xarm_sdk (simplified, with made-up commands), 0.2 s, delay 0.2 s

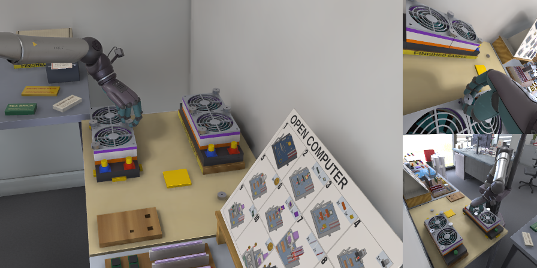R 572 203 97, 0 2 -100, 60 -80 -1, 16, tips 13 31 124, 24 62 125, 6 62 124, -10 43 56, -22 42 51. Base. Camera 245 -1001 848, 36 76 -54, 91 -41 2
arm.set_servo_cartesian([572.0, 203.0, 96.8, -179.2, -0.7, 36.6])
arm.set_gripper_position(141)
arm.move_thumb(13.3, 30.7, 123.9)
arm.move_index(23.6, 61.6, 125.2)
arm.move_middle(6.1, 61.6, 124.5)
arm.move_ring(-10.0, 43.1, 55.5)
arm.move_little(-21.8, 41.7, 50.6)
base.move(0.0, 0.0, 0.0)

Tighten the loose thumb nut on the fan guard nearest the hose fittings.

arm.set_servo_cartesian([572.0, 204.2, 97.8, -180.1, -0.4, -13.7])
arm.set_gripper_position(7)
arm.move_thumb(19.2, 49.7, 117.9)
arm.move_index(21.6, 51.5, 122.2)
arm.move_middle(6.0, 55.1, 121.3)
arm.move_ring(-10.4, 42.6, 55.6)
arm.move_little(-21.4, 41.7, 50.6)
base.move(0.1, 0.0, 0.0)
